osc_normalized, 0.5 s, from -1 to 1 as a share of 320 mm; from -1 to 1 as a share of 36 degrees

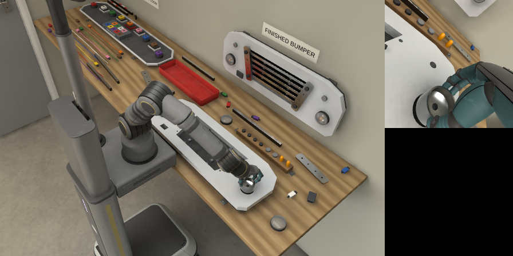R 297 -389 95, 0 0 -100, 97 -26 0, 45, tips 13 9 105, 20 66 106, 5 67 105. Base. Camera -357 -882 1162, 44 56 -70, 79 -62 0

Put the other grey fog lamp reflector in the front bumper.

[0.003, 0.000, -0.015, 0.000, 0.000, 0.000, 0.25, 0.000, 0.000, 0.000, 0.000, 0.000, 0.000, 0.000, 0.000, 0.000, 0.000, 0.000, 0.000]
